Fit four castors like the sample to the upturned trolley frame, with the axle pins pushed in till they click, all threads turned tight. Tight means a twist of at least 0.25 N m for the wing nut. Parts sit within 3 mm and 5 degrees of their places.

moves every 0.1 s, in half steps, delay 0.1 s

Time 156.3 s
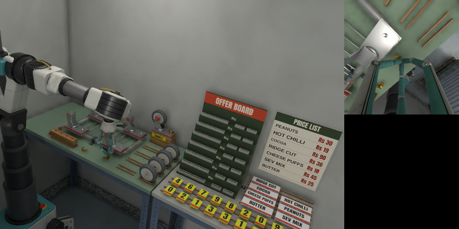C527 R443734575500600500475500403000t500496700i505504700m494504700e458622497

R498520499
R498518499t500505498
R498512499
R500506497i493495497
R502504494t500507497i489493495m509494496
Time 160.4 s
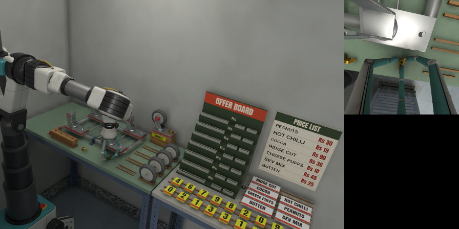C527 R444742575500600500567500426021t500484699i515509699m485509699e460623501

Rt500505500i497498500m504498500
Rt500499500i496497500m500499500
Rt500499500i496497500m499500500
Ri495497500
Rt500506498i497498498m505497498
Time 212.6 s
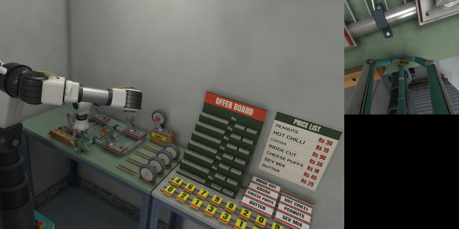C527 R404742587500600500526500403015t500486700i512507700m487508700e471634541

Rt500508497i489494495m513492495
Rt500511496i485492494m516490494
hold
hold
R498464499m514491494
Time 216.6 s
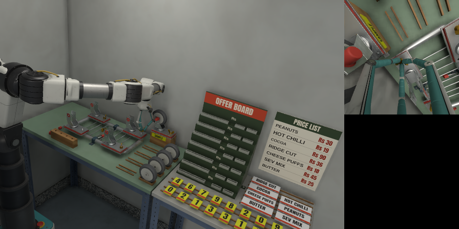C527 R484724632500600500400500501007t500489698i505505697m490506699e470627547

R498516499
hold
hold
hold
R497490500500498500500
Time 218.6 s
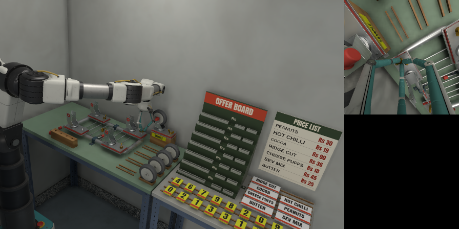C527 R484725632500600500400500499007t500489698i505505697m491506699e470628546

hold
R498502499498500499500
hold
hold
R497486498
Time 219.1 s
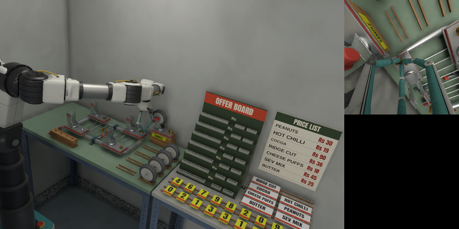C527 R484725632500600500400500499007t500489698i505505697m491506699e469628547

R497472498
R498470499
hold
hold
hold
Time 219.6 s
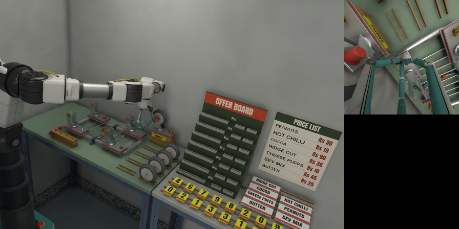C527 R484722632500600500400500499007t500489698i505505697m491506699e470627546

hold
R496500499
R497504500
R497510500
R497512500
R497514498
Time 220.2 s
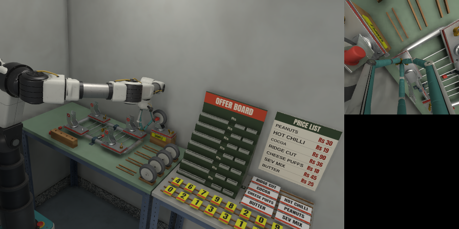C527 R484723632500600500400500499007t500489698i505505697m491506699e470627547

R497514498
R498510499
hold
hold
hold
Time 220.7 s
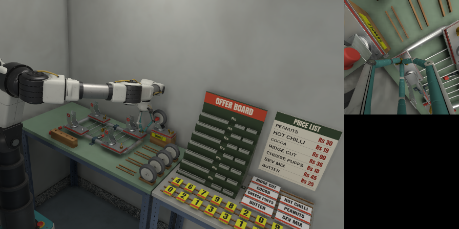C527 R484725632500600500400500499007t500489698i505505697m491506699e469628547

R495476496500498500500
R493450487500496500500
R477434452500488500500
R459438410500478500500
R446456374500468500500e543464374
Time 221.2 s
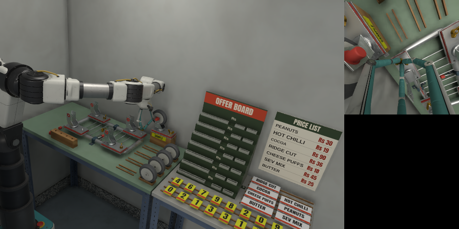C527 R483720630500600500400500497007t500489698i505505697m491506699e471625544

R440472359500464500500
R435482356499464502500
R432486356499464502500
R434486357499462502500
R435492358499462502500
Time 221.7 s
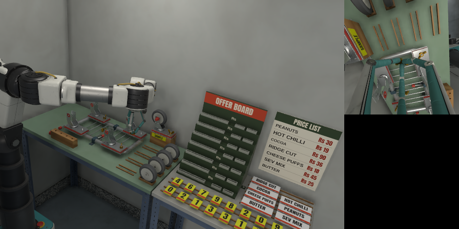C527 R471714602501600501404501472007t500489698i505505697m491506699e478619515

R439518366499466502500
R447552383497470500500e492508403
R461592419497480500500
R479618456
R491616483499496502500
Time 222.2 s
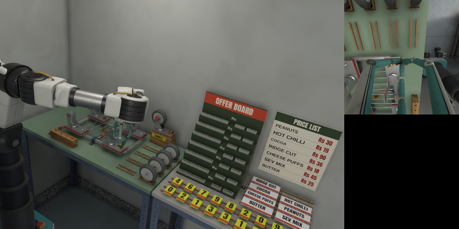C527 R460720576501600501413501451007t500489698i505505697m491506699e478621493

R496596495
R497556498
R496526499
hold
R497498500
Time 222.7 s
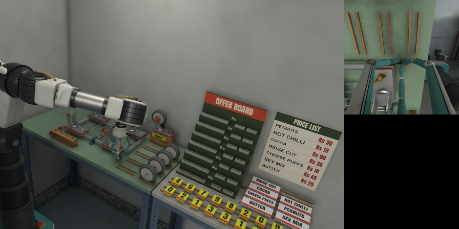C527 R459739573500600500414500449007t500489698i505505697m490506699e478626496

hold
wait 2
Ri492493497
Rt500504498i497496498m508495496
Rt500497500i505501501m499499499
Rt500492501i511504501m494503500
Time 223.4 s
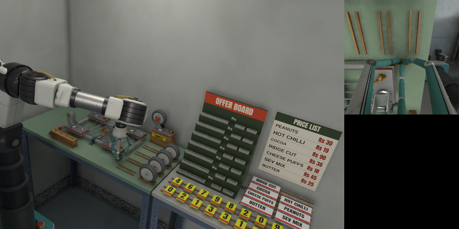C527 R459739574500600500414500449007t500489698i505505698m490507699e478626496

Rt500492502i512505502m492503501
Rt500495501i507504501m494503501
hold
hold
hold
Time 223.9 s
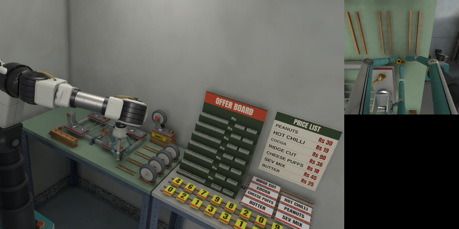C527 R459739574500600500414500449027t500480700i517510699m483510699e478626496

R489486504500498500500
R482474506500496500500
R481474508
hold
hold
hold
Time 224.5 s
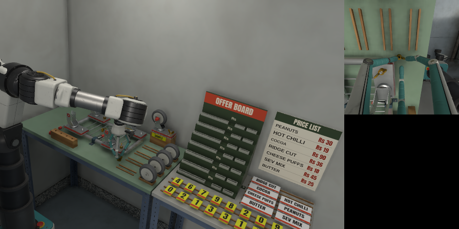C527 R457735575500600500415500448027t500480700i517510699m483510699e478625497

R498478499500482500500
R498458499500462500500
R500454500500430500500e500480487
R500464500500404500500
R502478501498386499500
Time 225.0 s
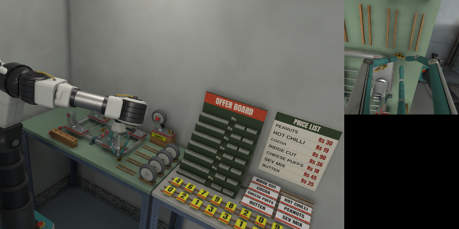C527 R457731575500600500426500433027t500480700i517510699m483510699e478624495

R503484502500380500500
R503486502500378500500
R503488502500376500500
R503492502500376500500e500494500
R503498502500376500500e500496500
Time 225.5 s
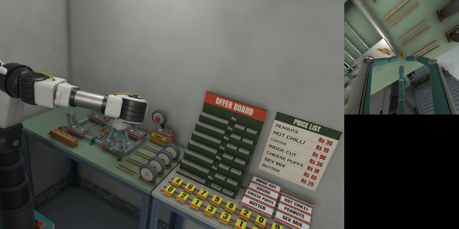C527 R458727575500600500503500400027t500480700i517510699m483510699e478622495

R503508502500378500500
R502520501500386500500
R500538500500420500500
R499548502500456500500
R498540499
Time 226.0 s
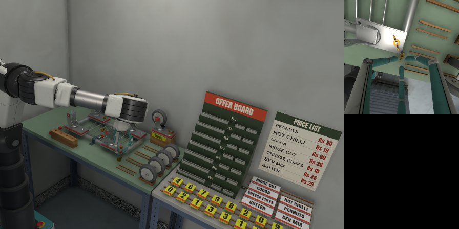C527 R459730576500600500576500435027t500480700i517510699m483510699e478623496

hold
hold
hold
hold
R497506500
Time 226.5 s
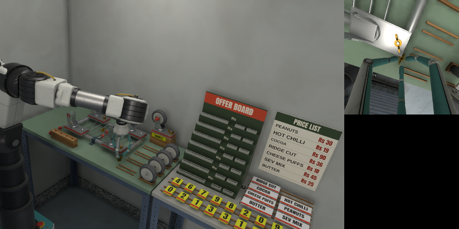C527 R459736576500600500581500441027t500480700i517510699m483510699e478624498

R497514500e501500506
R497524500
R497528500
R497528500
R498522499
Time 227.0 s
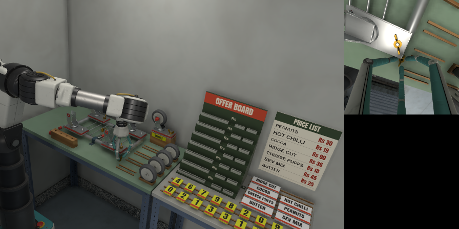C527 R459738576500600500581500441027t500480700i517510699m483510699e478625500

R498514499501498498500
hold
hold
Rt500503500i498499500m502499500
Rt500505500i497498500m504498500
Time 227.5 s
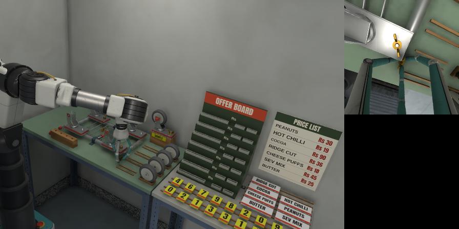C527 R459742576500600500581500441027t500480699i517510699m483510699e478626501

Rt500505500i497498500
Rt500505500i497498500m504498500
Rt500505500i497498500m504498500
Rt500501500i496498500m504497500
Rt500502499i499499499m502498499
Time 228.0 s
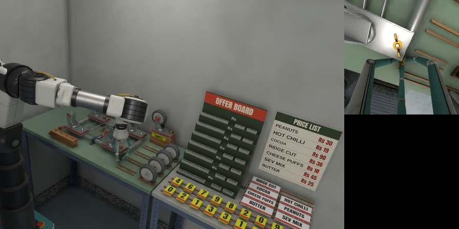C527 R459742576500600500581500441017t500486700i513508699m487508700e478626501

Rt500507497i494496497m506495497
Rt500511496i490493496m511493495
Rt500512496i488492495m513492495
Rm512492495
Ri489491496m511493496
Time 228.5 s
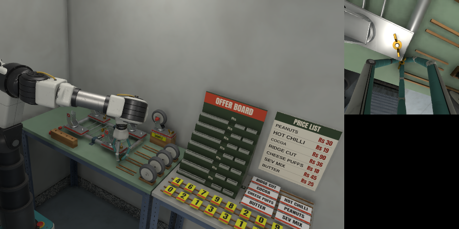C527 R459743576500600500581500441013t500488699i511508699m490507699e478626501

Rt500507498i493493497m506496498
hold
hold
R496466499m507495497
R497432500
